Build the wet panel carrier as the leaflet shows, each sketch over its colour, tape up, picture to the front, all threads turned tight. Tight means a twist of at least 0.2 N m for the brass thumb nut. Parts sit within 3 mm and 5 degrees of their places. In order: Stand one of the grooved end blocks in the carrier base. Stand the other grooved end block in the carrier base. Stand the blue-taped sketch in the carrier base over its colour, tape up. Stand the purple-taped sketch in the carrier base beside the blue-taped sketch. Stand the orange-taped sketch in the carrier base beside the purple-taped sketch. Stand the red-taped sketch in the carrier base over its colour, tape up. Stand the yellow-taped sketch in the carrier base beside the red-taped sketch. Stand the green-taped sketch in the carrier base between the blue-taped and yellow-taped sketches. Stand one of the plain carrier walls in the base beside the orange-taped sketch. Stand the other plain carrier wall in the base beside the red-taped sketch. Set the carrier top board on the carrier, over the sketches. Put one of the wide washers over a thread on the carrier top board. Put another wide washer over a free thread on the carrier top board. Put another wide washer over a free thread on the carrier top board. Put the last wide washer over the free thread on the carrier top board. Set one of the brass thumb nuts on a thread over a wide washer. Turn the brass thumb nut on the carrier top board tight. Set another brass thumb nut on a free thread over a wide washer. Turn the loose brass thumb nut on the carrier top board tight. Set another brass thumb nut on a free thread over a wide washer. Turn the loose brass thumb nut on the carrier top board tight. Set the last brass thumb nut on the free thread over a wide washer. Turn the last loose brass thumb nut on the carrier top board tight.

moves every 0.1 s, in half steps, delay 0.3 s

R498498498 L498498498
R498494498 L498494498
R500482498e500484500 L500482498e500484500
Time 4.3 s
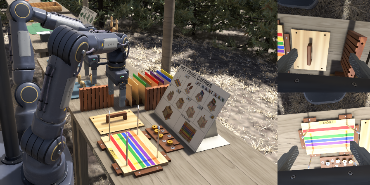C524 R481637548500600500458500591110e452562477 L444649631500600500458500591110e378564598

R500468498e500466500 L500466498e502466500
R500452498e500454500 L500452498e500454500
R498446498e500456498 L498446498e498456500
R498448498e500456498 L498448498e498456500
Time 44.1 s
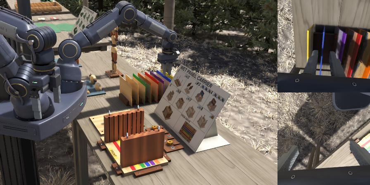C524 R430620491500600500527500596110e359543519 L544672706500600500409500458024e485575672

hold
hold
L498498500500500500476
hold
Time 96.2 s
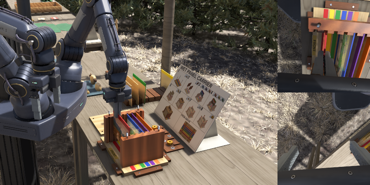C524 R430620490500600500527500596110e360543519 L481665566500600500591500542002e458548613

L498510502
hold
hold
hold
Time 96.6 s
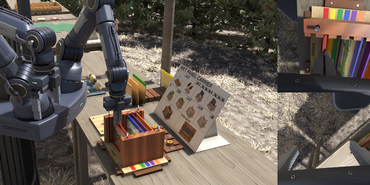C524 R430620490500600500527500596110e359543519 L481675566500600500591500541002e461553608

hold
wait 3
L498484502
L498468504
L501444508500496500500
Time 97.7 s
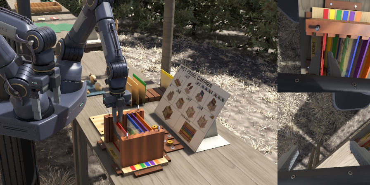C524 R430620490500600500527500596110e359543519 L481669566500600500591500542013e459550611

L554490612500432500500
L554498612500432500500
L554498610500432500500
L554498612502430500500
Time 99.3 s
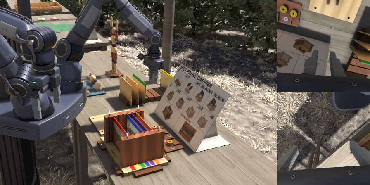C524 R430620490500600500527500596110e359543519 L523658650500600500438500578024e465547644

L554498610500432498500
L554496610502432500500
L552498609500434500500
L554498608500432498500
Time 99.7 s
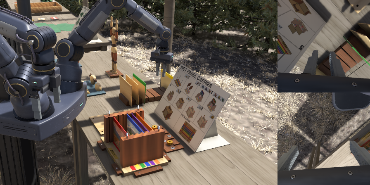C524 R430620490500600500527500596110e359543519 L534658672500600500408500539024e475555648

L552502611502432498500
L545522591502444500500
L533544566500458498500
L519546537500476498500
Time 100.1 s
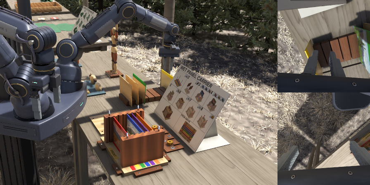C524 R430620490500600500527500596110e359543519 L546658695499600500401499490024e486568656

L507534514
L502516502
L498506500
hold
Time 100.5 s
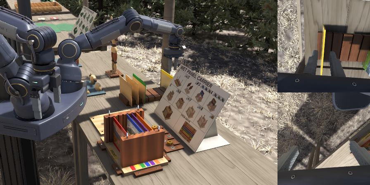C524 R430620491500600500527500596110e359543519 L553665710499600500409499459024e492585666

hold
hold
hold
L498496498
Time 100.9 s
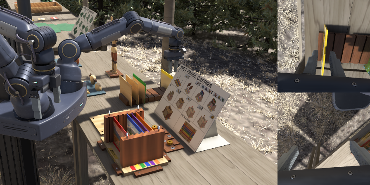C524 R430620491500600500527500596110e359543519 L553668711500600500409500459024e493586666

L498496496
hold
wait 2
L498508498
L498520498
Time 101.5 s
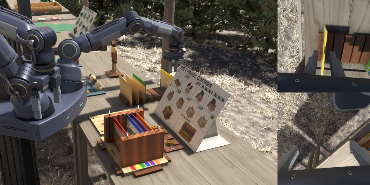C524 R430620491500600500527500596110e359543519 L553667710500600500409500459024e493586666

L498536500
L498542500
L496540500
L498528500
L498512500
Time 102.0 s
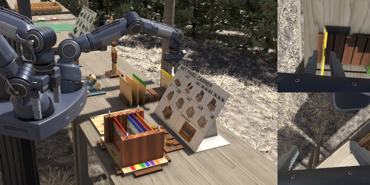C524 R430620491500600500527500596110e359543519 L553670710500600500409500459024e494588666

L498502498
hold
L498498498500500500476
L498498500
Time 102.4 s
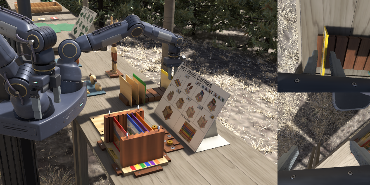C524 R430620491500600500527500596110e359543519 L553678710499600500409500459024e495591667

hold
hold
hold
hold
hold
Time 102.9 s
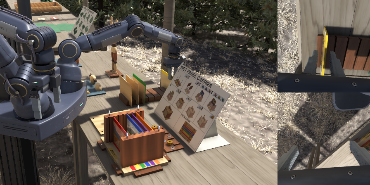C524 R430620491500600500527500596110e359543519 L553678710499600500409500459017e495591667

hold
L498484498
L498468500e497490492
L498446500
L498432498
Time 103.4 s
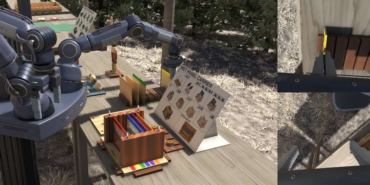C524 R430620491500600500527500596110e359543519 L553678710500600500409500459002e495591667

L496416498
L491412493500504500500
L474424466500524500500
L449444435500546500500
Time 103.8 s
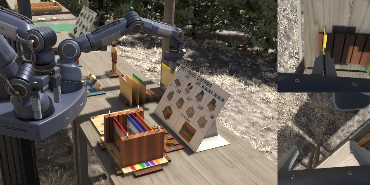C524 R430620491500600500527500596110e359543519 L553667710500600500409500459002e493587665

L433462410500562500500
L425470401498568500500
L423476401498570500500
L423476399498572500500
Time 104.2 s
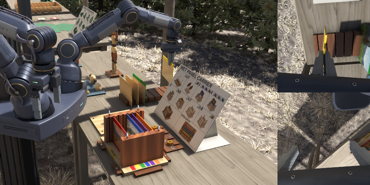C524 R430620491500600500527500596110e359543519 L546653701500600500402500480002e487572660

L426476397500570500500
L430476397500570500500
L432476395498570500500
L434478394498570500500e428460499
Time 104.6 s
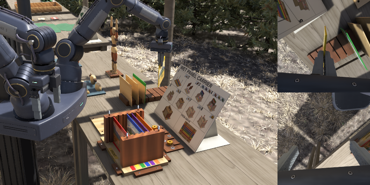C524 R430620490500600500527500596110e359543519 L533648683501600499403501524002e471552652

L438476392498572498500e432466501
L440476392500572498500e438474508
L444476394500570498500e447482512
L444476388498570498500
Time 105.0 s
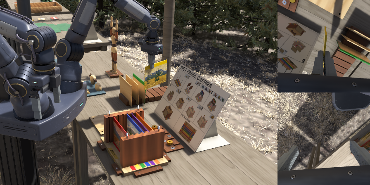C524 R430620490500600500527500596110e360543519 L517643658501600498432502573002e455541651

L448476387498570498500
L452478389500570498500
L454478387500570498500
L458478387500568498500
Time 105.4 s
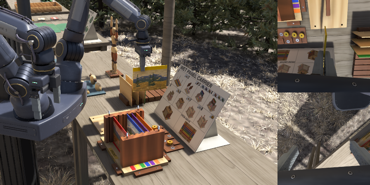C524 R430620490500600500527500596110e360543519 L506638635502600497477503597002e443537653

L460476383498570498500
L462476382498570498500
L464476382500570498500
L465478380500570496500
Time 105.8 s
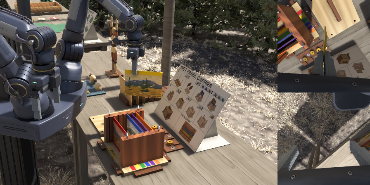C524 R430620490500600500527500596110e360543519 L497634611502600497528502596002e440536651

L467484380498570496500
L470494388498566496500
L476526414500552498500
L482558441500536498500
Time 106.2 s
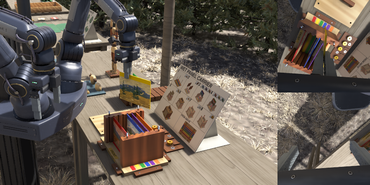C524 R430620490500600500527500596110e360543519 L490629586502600496571501570002e442536642

L492560472498518498500e517512457
L498540496
L498518504
L498508504
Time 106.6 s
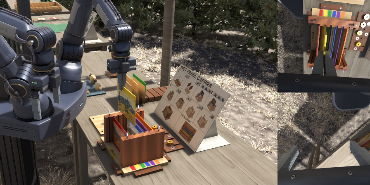C524 R430620490500600500527500596110e359543519 L485637569502600496591500542002e447539630

hold
hold
hold
hold
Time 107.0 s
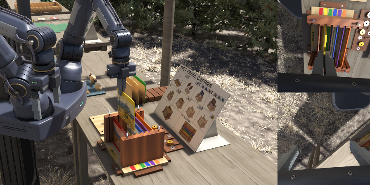C524 R430620490500600500527500596110e360543519 L485641569502600495591500541002e448539627

L498498504
L498498506
hold
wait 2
L498500502
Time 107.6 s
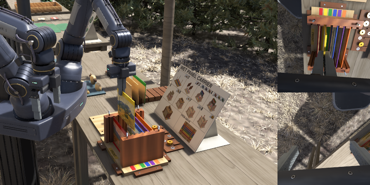C524 R430620490500600500527500596110e360543519 L486641569502600495591500542002e448539627

L498504502
L498508502
L498510502
L498510504
L496508506
L496508506
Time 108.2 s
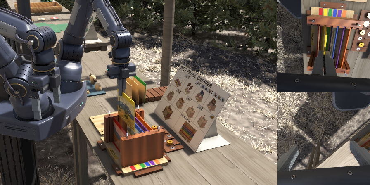C524 R430620490500600500527500596110e360543519 L485642569502600495591500542002e448539627

L498508504
L500510502502500500500
L500510500504500502500
L500508498504500502500
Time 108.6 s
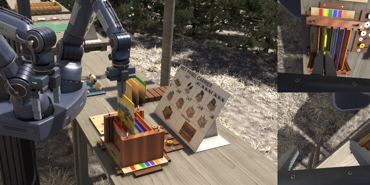C524 R430620490500600500527500596110e360543519 L485644569502600495591500542002e449540626

L500508498504500502500
L500508498504500502500
L500506498504500502500
L500504500
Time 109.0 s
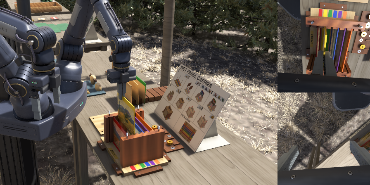C524 R430620490500600500527500596110e360543519 L486646569501600497591500542002e450541624

hold
hold
hold
L498512502
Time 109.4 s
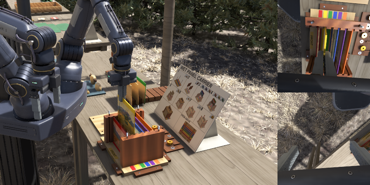C524 R430620490500600500527500596110e360543519 L486648568500600500591500542002e451542621

L498528502
L498550502
L498564502
L498574502
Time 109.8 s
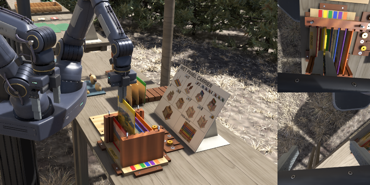C524 R430620490500600500527500596110e360543519 L486650568500600499591500542002e452542621

L498576502
L498568502
L498558502
L498540502
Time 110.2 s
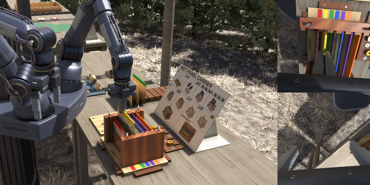C524 R430620490500600500527500596110e360543519 L486663568500600500591500542002e456547614

L498526502500500500511
hold
L500502502
hold
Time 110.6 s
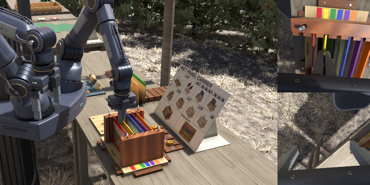C524 R430620490500600500527500596110e359543519 L486675568500600499591500542002e461552608

hold
hold
L498484502
L498466504500498500500
L499442516500490500500
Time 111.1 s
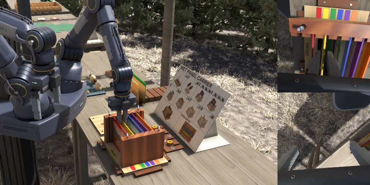C524 R430620490500600500527500596110e360543519 L486676568500600500591500542013e461553607

L504430534500476500511
L511450569500450500500
L517480603500426500500
L521498625500410500500
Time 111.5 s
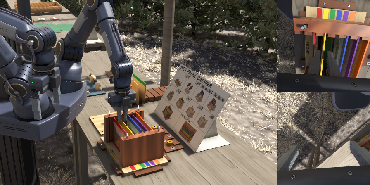C524 R430620490500600500527500596110e359543519 L486671568500600500590500543013e459550611

L523502627500408500500
L521504627500408500500
L521506627500408500500
L521504627500406500500e498494530
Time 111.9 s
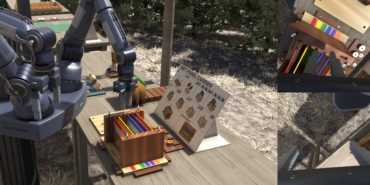C524 R430620490500600500527500596110e360543519 L489663588500600499559500581024e454543622

L523504627502406500500e502498528
L521504625502408502500e508502528
L523506627500408500500e514504529
L523504629500408500500
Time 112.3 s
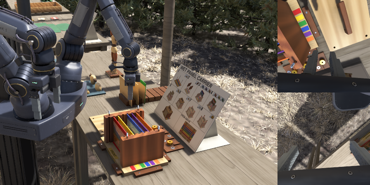C524 R430620490500600500527500596110e360543519 L494664611500600499504501600024e453541631

L521504625502410500500
L521504623502410500500
L521506625502408500500
L523504625500408500500
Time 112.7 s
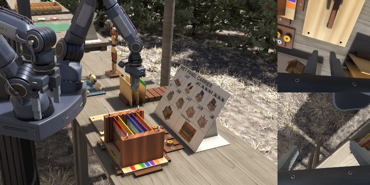C524 R430620490500600500527500596110e360543519 L499665640500600499434500575024e456541637

L521504623500410500500
L520504615502416500500
L517504603502426500500
L513502573502446498500
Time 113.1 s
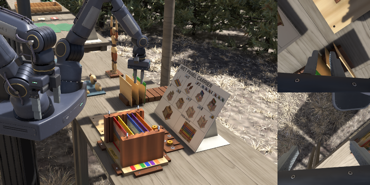C524 R430620490500600500527500596110e360543519 L504666666500600500401500517024e463545643

L507502548500464498500
L502500522500484500500
hold
hold
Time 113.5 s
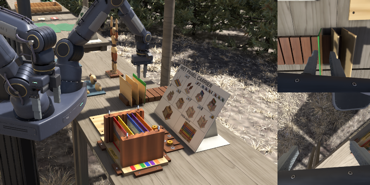C524 R430620490500600500527500596110e360543519 L508667687500600500406500465024e472552647

hold
hold
hold
L498498498
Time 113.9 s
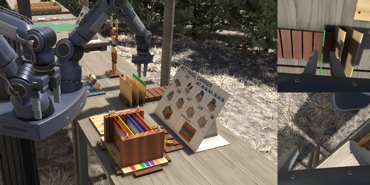C524 R430620490500600500527500596110e360543519 L508668690499600500409499458024e473553648

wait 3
L498510500
L496522500
L496536500
L496542500
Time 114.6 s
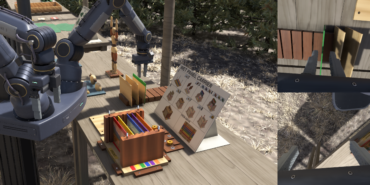C524 R430620490500600500527500596110e360543519 L508667690499600500409500459024e473553648

L498538500
L498528500
hold
L498502500
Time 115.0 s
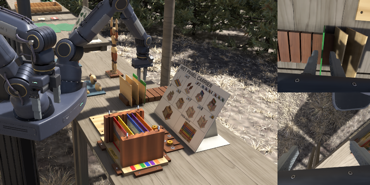C524 R430620490500600500527500596110e360543519 L508674689499600500409499459024e477556649

hold
L498498500500500498476
hold
hold
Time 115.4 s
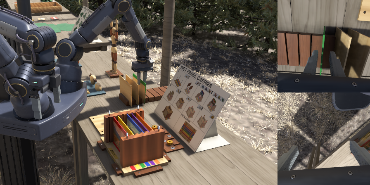C524 R430620490500600500527500596110e359543519 L508678689499600500409499458024e479558650

hold
hold
hold
hold
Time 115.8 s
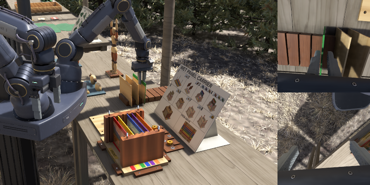C524 R430620490500600500527500596110e360543519 L508678689500600500409500459007e478558651

hold
L498486500
L498470500
L498448500
L498434500
L498420500
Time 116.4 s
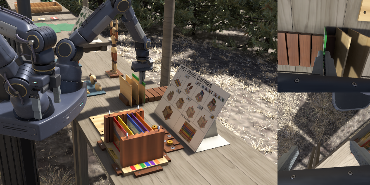C524 R430620490500600500527500596110e360543519 L508677689500600500409500458002e478558650

L498410498
L497404490500506500500
L495404480500516500500e439460482
L491408461500532500500
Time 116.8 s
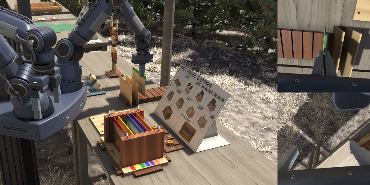C524 R430620490500600500527500596110e359543519 L508664689500600500409500458002e470551648

L488420439500548500500
L486440413500566500500
L483458397498580500500
L480476383498588500500
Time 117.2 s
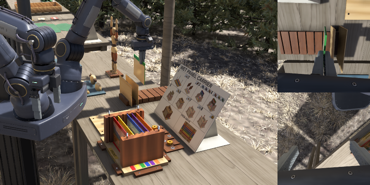C524 R430620490500600500527500596110e360543519 L507645685501600500405501469002e457542645

L479486379498592500500
L481490375500594498500
L481490379500594498500
L479490377498594498500
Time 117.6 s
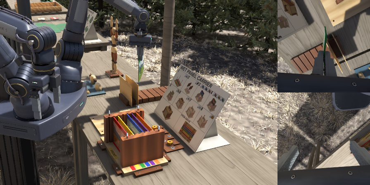C524 R430620490500600500527500596110e360543519 L505636668501600499401501515002e440535647

L479490377498594498500
L479490377498594498500
L479490377500596498500
L481490379500592496500
